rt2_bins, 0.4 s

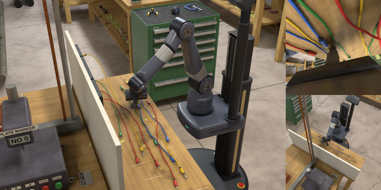R 421 -47 16, -12 -56 -82, 98 -21 0, 0. Base. Camera 890 1478 1051, -27 -80 -53, -94 33 -3

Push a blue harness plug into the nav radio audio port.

0 119 130 128 128 128 128 206 128 128 128
